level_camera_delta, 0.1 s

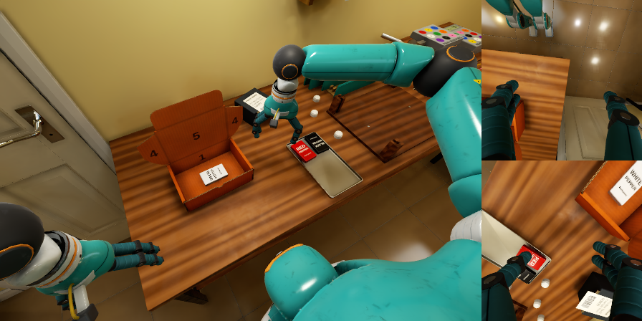R 100 494 443, -1 100 0, -95 -1 31, 94, tips 0 -56 145, 12 55 146, -12 55 146. L -231 437 52, 1 100 -1, -85 0 -52, 126, tips 0 75 146, 12 -74 147, -12 -74 147. Base. Camera 631, -1 82 58, 100 1 0

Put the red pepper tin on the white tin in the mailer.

R560507517500542500499t500500500i500500500m500500500 L500500500500500500500t500500500i500500500m500500500
